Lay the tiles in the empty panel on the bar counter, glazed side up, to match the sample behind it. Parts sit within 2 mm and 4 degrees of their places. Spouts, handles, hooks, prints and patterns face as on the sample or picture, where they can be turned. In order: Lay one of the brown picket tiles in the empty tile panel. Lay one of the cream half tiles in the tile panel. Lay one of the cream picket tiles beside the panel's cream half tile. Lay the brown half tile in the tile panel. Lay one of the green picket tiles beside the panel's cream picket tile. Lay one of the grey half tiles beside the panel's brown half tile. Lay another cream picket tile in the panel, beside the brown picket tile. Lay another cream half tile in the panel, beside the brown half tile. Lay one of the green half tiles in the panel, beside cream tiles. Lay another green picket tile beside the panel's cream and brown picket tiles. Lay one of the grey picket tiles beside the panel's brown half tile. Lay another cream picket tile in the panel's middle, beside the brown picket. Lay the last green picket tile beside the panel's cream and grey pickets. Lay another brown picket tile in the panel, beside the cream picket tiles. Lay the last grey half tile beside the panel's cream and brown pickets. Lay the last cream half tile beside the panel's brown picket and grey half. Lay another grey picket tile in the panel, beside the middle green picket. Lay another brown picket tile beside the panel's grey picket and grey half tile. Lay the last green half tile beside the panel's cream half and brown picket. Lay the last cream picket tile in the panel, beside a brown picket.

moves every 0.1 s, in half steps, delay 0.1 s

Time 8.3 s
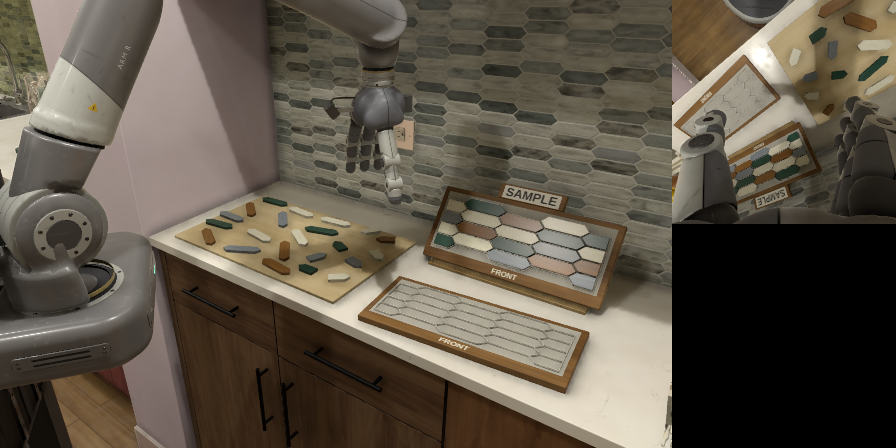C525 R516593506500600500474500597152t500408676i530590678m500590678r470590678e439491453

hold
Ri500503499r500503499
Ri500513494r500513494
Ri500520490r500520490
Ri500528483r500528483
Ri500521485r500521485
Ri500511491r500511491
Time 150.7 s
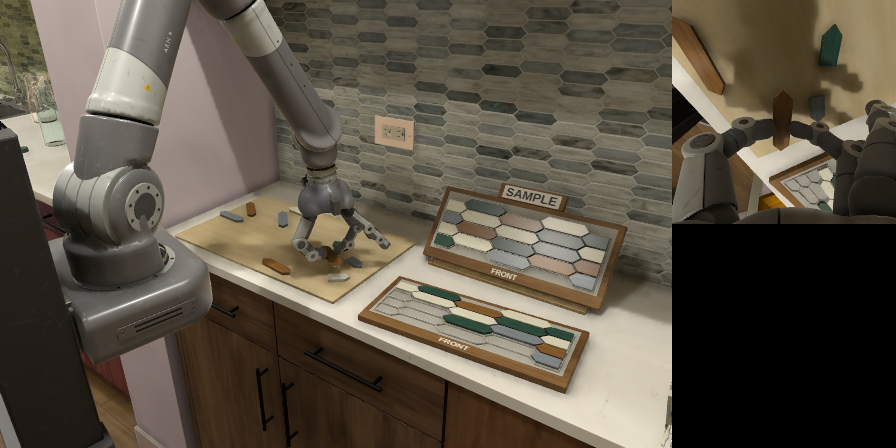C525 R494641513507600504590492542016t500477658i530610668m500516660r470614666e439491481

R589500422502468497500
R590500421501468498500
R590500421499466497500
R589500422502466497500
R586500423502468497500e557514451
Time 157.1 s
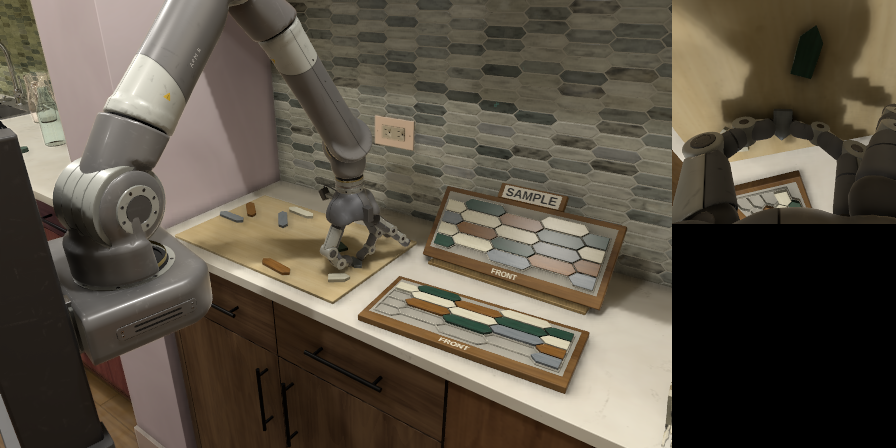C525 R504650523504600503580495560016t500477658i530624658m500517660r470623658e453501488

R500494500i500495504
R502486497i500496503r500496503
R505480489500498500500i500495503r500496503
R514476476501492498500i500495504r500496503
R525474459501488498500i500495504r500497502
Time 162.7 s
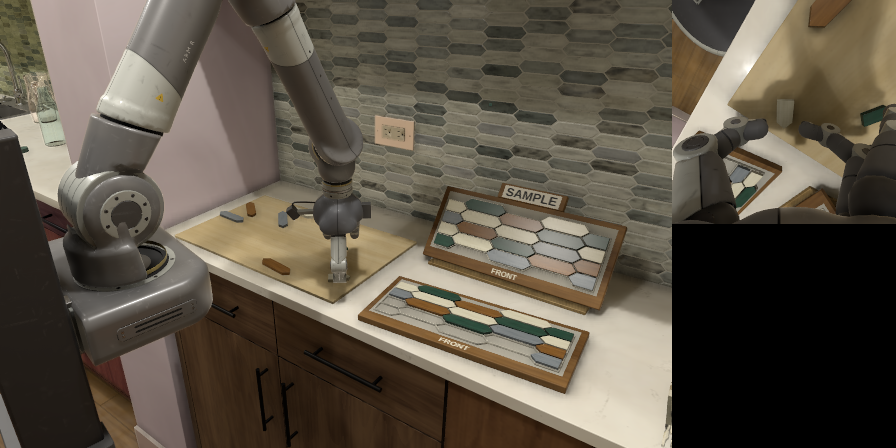C525 R495645507500600505503495600037t500468658i530624657m500529660r470624657e455492469

hold
hold
hold
R499510502t500505500m500495500
R498520503499500502500
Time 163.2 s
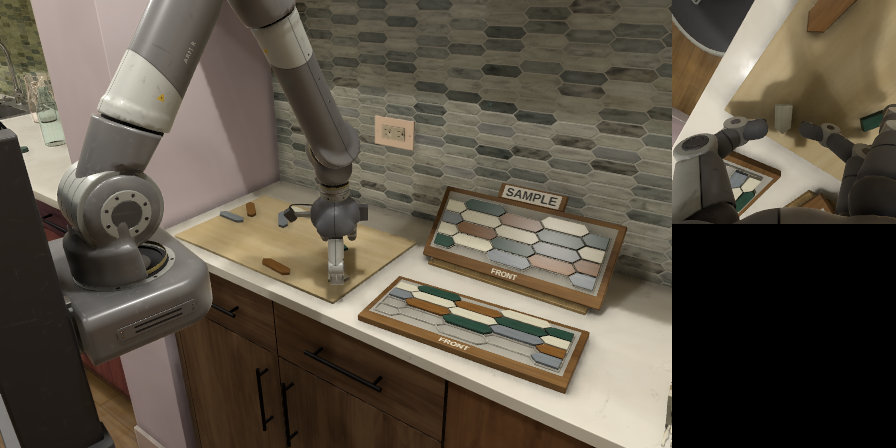C525 R494646507500600505503495600037t500468658i530624657m500529660r470624657e456492470

R498518503t500505500m500495500
R499510502t500503500m500495500
R500504500t500503500m500495500
Rt500503500m500495500
Rt500504500m500495500
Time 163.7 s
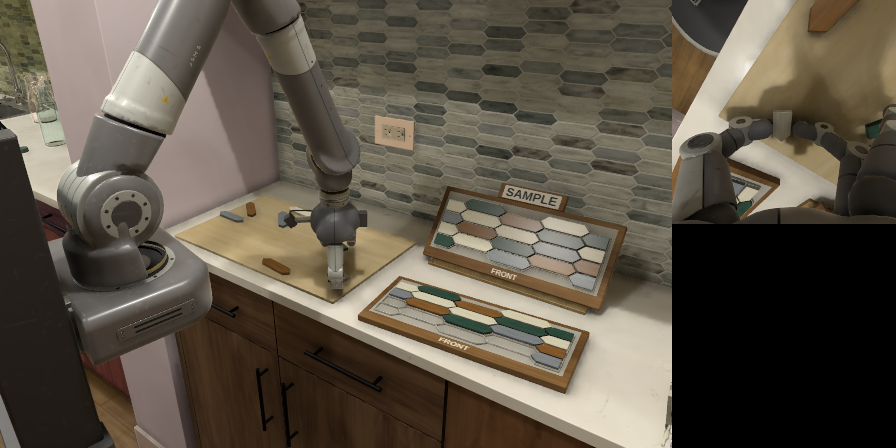C525 R494650508500600505503495600023t500474658i530624657m500521660r470624657e458494472

Rt500504500m500495500
Rt500504500m500495500
Rt500500499m500499499
Rt500501499i500497503m500497498r500498502
Ri500493506r500496504
R500498500t500502499i500493506m500496498r500495505
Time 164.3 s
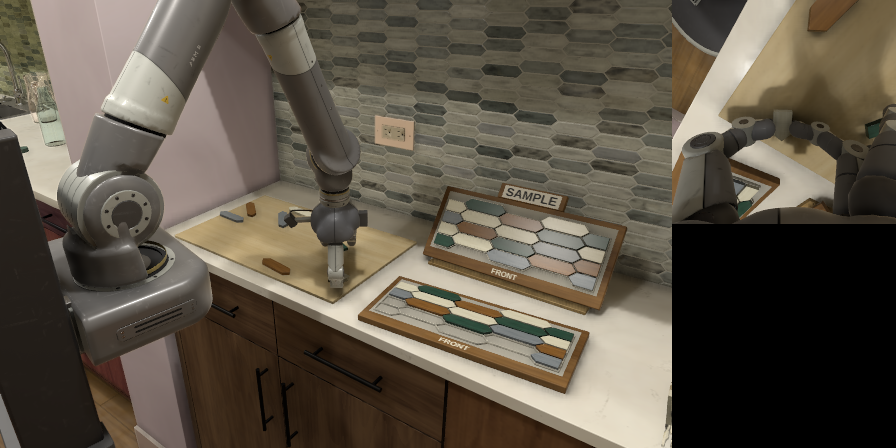C525 R494650508500600505503495600016t500477658i530624657m500517660r470624657e458494472

R501494498i500495504r500493506
R502486497i500495504r500493506
R507480493501504498500r500495504
R517476482503512499500
R530476470503520499500i500498501r500500499
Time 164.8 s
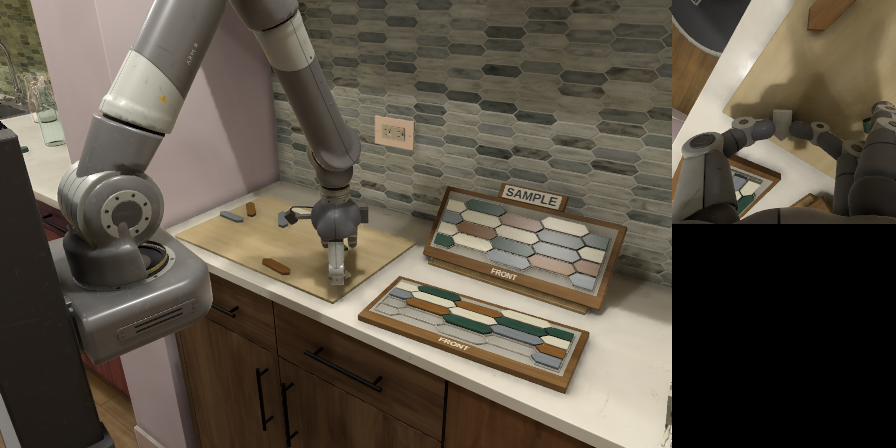C525 R495647507500600505504495600016t500477658i530615665m500517660r470616665e456493470

R546476456503528499500r500500499
R560480444503536499500i500499501r500498501
R568486435504542501500i500497502m500496499r500496503
R572492433506544499500
R565500440504540498500i500500499
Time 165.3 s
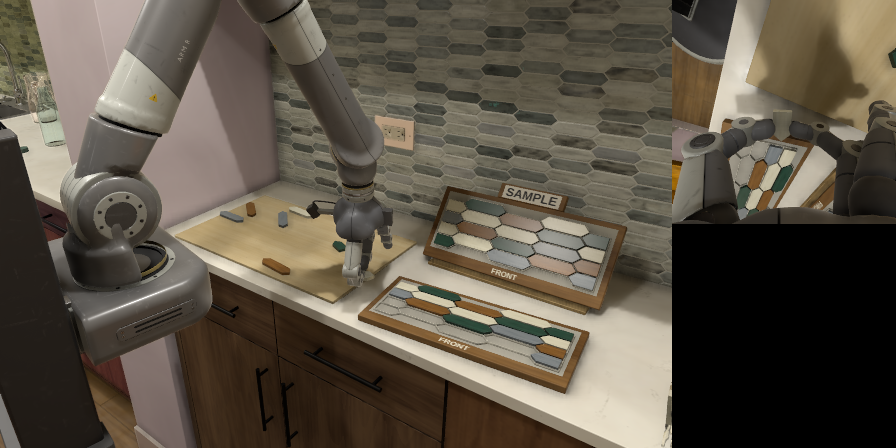C525 R508641494502600508533491594016t500477658i530613667m500516660r470613666e458490462

R552506451502532497500i500499500
R538510465502520497500
R523514477501508498500
R511512488
R502508497
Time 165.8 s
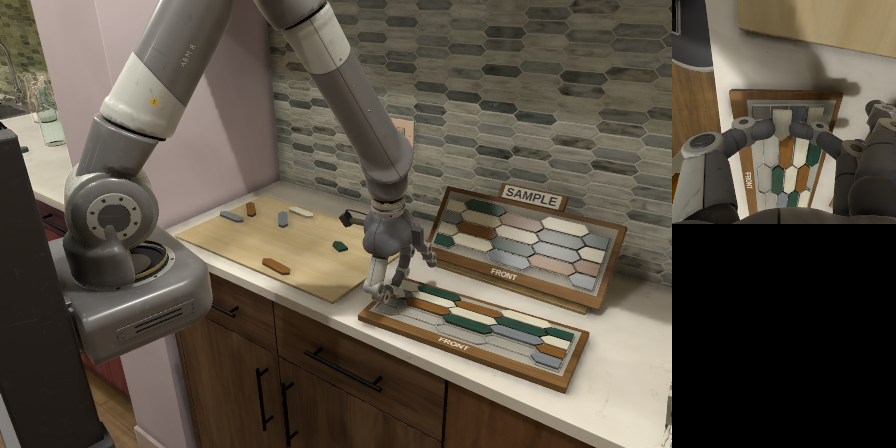C525 R522643482506599510556488582016t500477658i530610668m500516661r470610668e464493457

R499504502
hold
R500500500
hold
hold
R500506500e503502509
